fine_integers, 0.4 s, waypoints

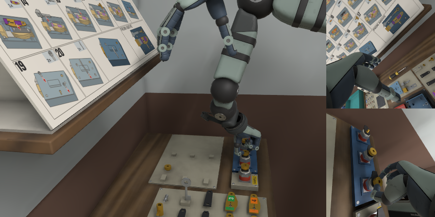R 348 -355 851, 0 0 -100, -83 -56 0, 8, tips 14 25 91, 16 54 92, 5 38 53, -9 36 47. L 487 21 1233, 0 0 -100, -100 0 0, 81, tips 13 10 103, 18 -89 104, 3 -89 105, -11 -90 102. Base. Camera 494 501 1320, 10 -93 -34, -99 -9 -6
34781,-35464,85111,-27752,14710,-5,764,1421,2539,9051,1617,5376,9182,525,3752,5254,-863,3580,4710,48695,2128,123311,-22210,22219,40,8060,1261,1029,10332,1775,-8900,10427,335,-8949,10526,-1056,-9013,10209,0,0,0

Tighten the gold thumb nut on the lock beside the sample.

34804,-35484,85021,-27695,14810,14,944,1412,2435,9048,1606,5477,9182,524,3702,5319,-860,3537,4743,48711,2114,123310,-22218,22226,41,8060,1259,1028,10332,1776,-8900,10427,335,-8949,10526,-1057,-9013,10209,-4,-5,-2
